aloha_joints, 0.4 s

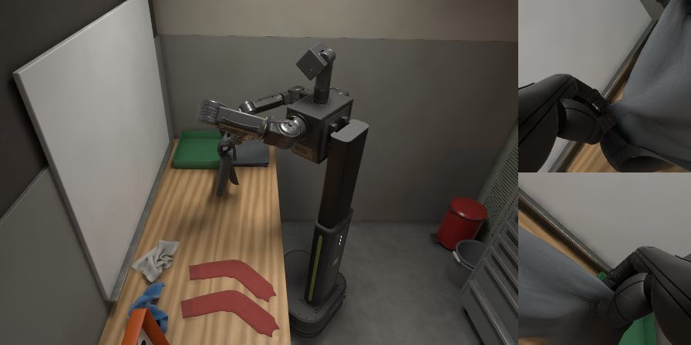R joints 74 19 -88 90 45 -48 44, 567 80 298, 13 10 -99, 75 64 16, 4, tips 13 26 104, 19 43 106, 3 43 107, -11 38 102, -23 40 92. L joints 113 39 -141 135 36 -81 130, 444 207 298, 12 11 -99, -93 -34 -15, 0, tips 19 -44 100, 20 -54 107, 5 -42 103, -11 -40 103, -23 -43 92. Torso joints 905. Base. Camera -625 1214 1254, 52 -62 -59, -76 -65 2
[1.970, 0.674, -2.453, 2.365, 0.634, -1.414, 2.261, 0.00, 0.019, -0.044, 0.100, 0.020, -0.054, 0.107, 0.005, -0.042, 0.103, -0.011, -0.040, 0.103, -0.023, -0.043, 0.092, 1.290, 0.336, -1.542, 1.577, 0.779, -0.843, 0.762, 0.05, 0.013, 0.026, 0.104, 0.019, 0.043, 0.106, 0.003, 0.043, 0.107, -0.011, 0.038, 0.102, -0.023, 0.040, 0.092, 0.905, 0.000, 0.000, 0.000]

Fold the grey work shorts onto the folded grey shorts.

[1.969, 0.675, -2.456, 2.367, 0.627, -1.417, 2.264, 0.00, 0.018, -0.067, 0.084, 0.016, -0.026, 0.094, 0.004, -0.036, 0.100, -0.011, -0.041, 0.103, -0.023, -0.043, 0.092, 1.287, 0.336, -1.539, 1.575, 0.778, -0.838, 0.762, 0.00, 0.019, 0.067, 0.082, 0.014, 0.018, 0.092, 0.004, 0.028, 0.098, -0.010, 0.034, 0.100, -0.023, 0.040, 0.092, 0.905, 0.016, -0.091, 0.063]
